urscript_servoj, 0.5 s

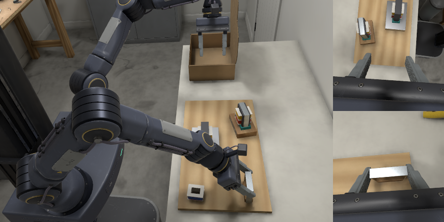R joints -19 47 -5 97 86 -21 94, 626 -77 69, 66 3 -75, 5 -100 0, 68. L joints 53 41 75 63 147 -98 -78, 507 327 266, 3 -47 -88, -100 -5 0, 68. Torso joints 525. Camera 534 -593 850, -18 71 -68, 98 14 -11
servoj([-0.3358, 0.8192, -0.0884, 1.6856, 1.5061, -0.3594, 1.6343]) # right
rq_move(96) # right
servoj([0.9196, 0.7178, 1.3072, 1.1067, 2.5717, -1.7059, -1.3556]) # left
rq_move(97) # left
set_torso([0.525])

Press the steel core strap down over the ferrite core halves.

servoj([-0.3248, 0.7176, -0.0058, 1.6727, 1.7596, -0.4425, 1.3551]) # right
rq_move(128) # right
servoj([0.9205, 0.7174, 1.3077, 1.1075, 2.5721, -1.7055, -1.3556]) # left
